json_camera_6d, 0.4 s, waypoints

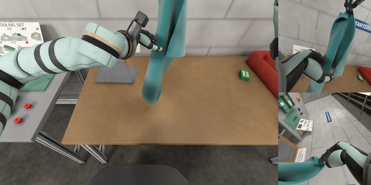R 82 -319 288, 0 7 100, -82 -57 4, 0, tips 11 39 103, 17 37 103, 3 45 106. L 54 -150 385, 85 10 52, 28 75 -60, 36, tips 13 -15 104, 18 -64 105, 3 -64 106. Base. Head 0 49. Camera 1464, 0 -63 -78
{"right": {"position": [0.082, -0.319, 0.288], "rotation": [-0.570, 0.820, -0.062, -0.822, -0.568, 0.038], "gripper": 0.000, "thumb": [0.011, 0.039, 0.103], "index": [0.017, 0.037, 0.103], "middle": [0.003, 0.045, 0.106]}, "left": {"position": [0.054, -0.150, 0.385], "rotation": [0.452, -0.657, -0.603, 0.282, 0.747, -0.602], "gripper": 0.036, "thumb": [0.013, -0.015, 0.104], "index": [0.018, -0.064, 0.105], "middle": [0.003, -0.064, 0.106]}, "base": [0.000, 0.000, 0.000], "head": [0.001, 0.848]}

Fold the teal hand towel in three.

{"right": {"position": [0.082, -0.319, 0.288], "rotation": [-0.569, 0.820, -0.061, -0.822, -0.568, 0.038], "gripper": 0.000, "thumb": [0.019, 0.073, 0.079], "index": [0.015, 0.019, 0.091], "middle": [0.005, 0.030, 0.097]}, "left": {"position": [0.054, -0.150, 0.385], "rotation": [0.453, -0.656, -0.603, 0.281, 0.747, -0.602], "gripper": 0.037, "thumb": [0.013, -0.015, 0.104], "index": [0.018, -0.064, 0.105], "middle": [0.004, -0.064, 0.105]}, "base": [0.000, 0.000, 0.000], "head": [0.003, 0.847]}
